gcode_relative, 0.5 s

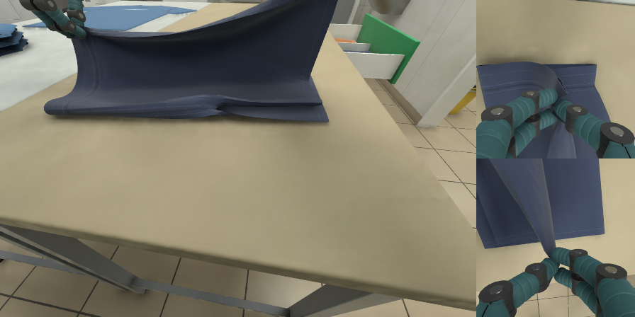R 593 -142 367, 11 -2 -99, 98 -15 11, 0, tips 0 -6 146, 12 4 147, -12 5 147. L 577 288 303, 8 -1 -100, 98 -16 8, 0, tips 0 7 146, 12 -6 148, -12 -5 148. Base. Head 0 46. Camera 185 0 374, 70 0 -72, 0 -100 0

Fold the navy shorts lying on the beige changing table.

T1 G91 G1 X-0.2 Y-0.3 Z-3.2
T2 G91 G1 X-0.7 Y0.0 Z-2.7
